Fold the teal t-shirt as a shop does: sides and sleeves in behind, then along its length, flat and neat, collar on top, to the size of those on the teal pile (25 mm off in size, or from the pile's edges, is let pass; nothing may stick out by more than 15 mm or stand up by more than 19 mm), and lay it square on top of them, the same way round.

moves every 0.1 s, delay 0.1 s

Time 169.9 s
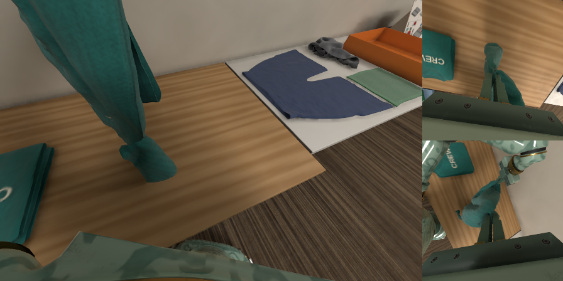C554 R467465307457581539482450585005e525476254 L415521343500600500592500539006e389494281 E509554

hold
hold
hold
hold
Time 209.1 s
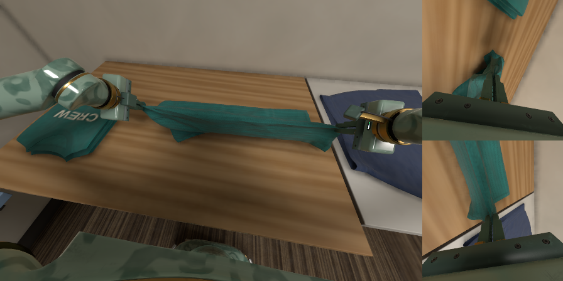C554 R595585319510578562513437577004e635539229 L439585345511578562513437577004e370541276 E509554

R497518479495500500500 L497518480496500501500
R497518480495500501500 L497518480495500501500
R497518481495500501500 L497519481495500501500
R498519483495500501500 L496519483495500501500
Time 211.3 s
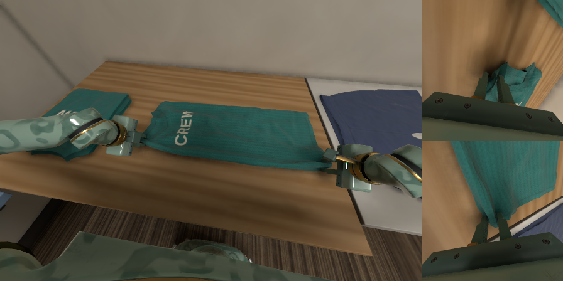C554 R592609302508588547514452587021e636544225 L436609328508588548514452586021e368545272 E509554

R499490496498500500507 L499489496498500500507
R499487495497500500500 L499487495497500501500
R499485496497500500504 L500486495497500501504
R499484495496500501500 L501484496496500501500
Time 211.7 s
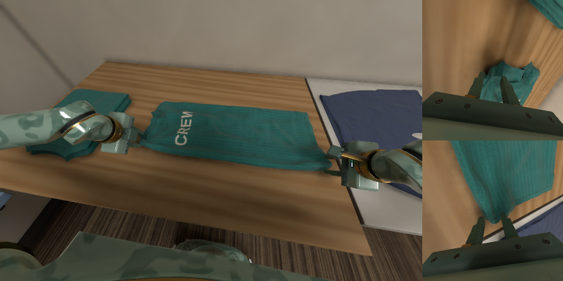C554 R592605300508589544514455588035e636542224 L436605326507589545514454588035e367543271 E509554

R497484496495500501503 L502484496495500501503
R496484496494500501500 L503483496494500501500
R495483496494500501503 L503483495493500501503
R495481496493500501500e500492509 L504481495493500501500
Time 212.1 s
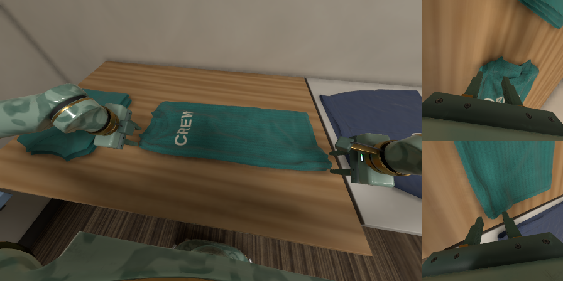C554 R591598299507592538515461591042e636541225 L437598325506592539515461591042e368541272 E509554

R494480496493500501503 L505480494494501501503
R492479497494500500500 L505479494494500501500
R492480497494500500500 L505480494494500501500
R493482498495500501500 L505483495495500501500
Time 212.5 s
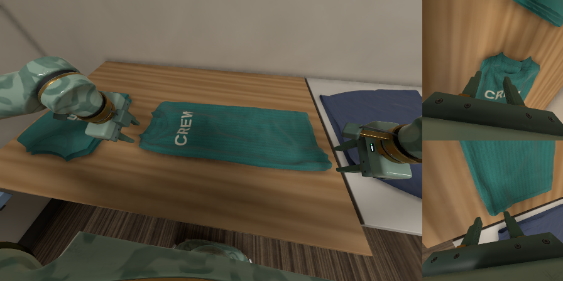C554 R588590297505595529516470594048e635538229 L438590323505595530516470594048e370539276 E509554

R495487498496500501500 L504487496496500501500e503493507
R497493499 L503492498498500500500e501493503
L501497499499500500503
hold
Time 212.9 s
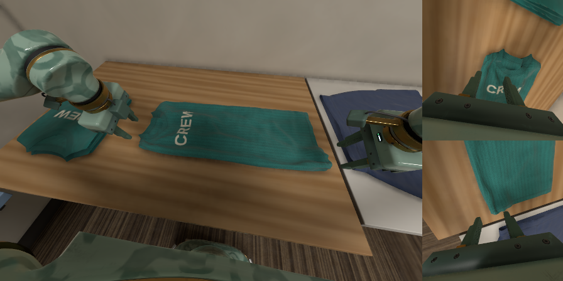C554 R586584297504597524516476596048e635536233 L440584321504597524516475596048e372536279 E509554

hold
hold
hold
B500502496
B500506485
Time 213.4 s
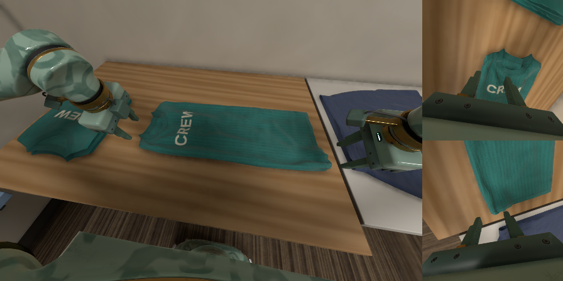C554 R586584297504597524516476596048e635536234 L440584321504597524516476596051e372536279 E509554

B501513469
B502520454
B503526442
B503529434
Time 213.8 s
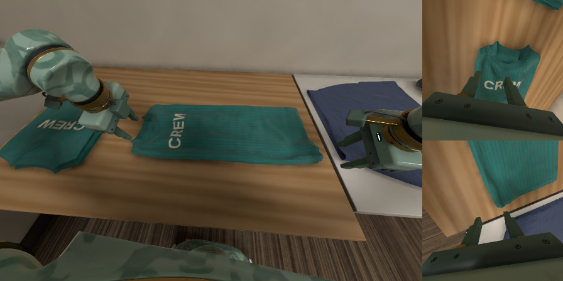C554 R586584297504597524516476596048e635536236 L440584321504597524516476596051e371536276 E509554

B504531430
B504530431
B503528435
B502524445
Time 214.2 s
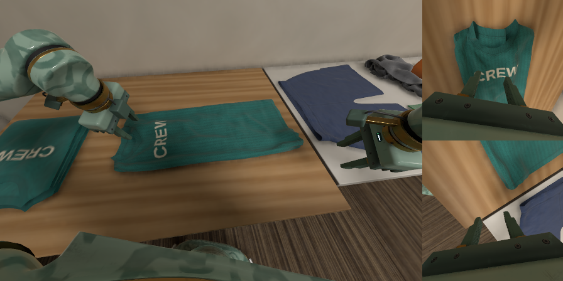C554 R586584297504597524516476596048e636536236 L440584321504597524516476596051e372536276 E509554

B502519457
B501512473
B500505488
hold
